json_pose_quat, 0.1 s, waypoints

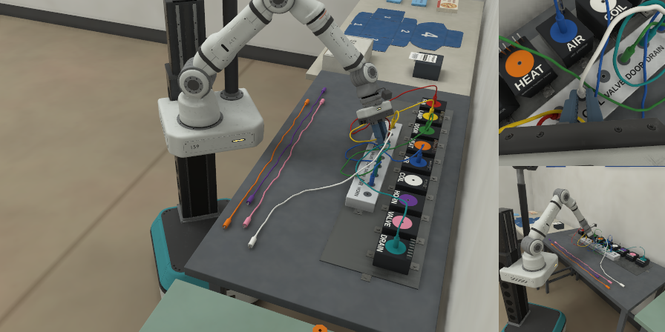R 408 538 67, 55 16 -82, 28 -96 0, 11. Base. Camera 1651 -252 994, -78 21 -59, 26 96 0
{"arm": {"position": [0.408, 0.538, 0.067], "rotation": [0.043, -0.944, -0.135, -0.299], "gripper": 0.011}, "base": [0.000, 0.000, 0.000]}

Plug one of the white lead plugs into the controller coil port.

{"arm": {"position": [0.408, 0.538, 0.069], "rotation": [0.041, -0.944, -0.134, -0.299], "gripper": 0.028}}
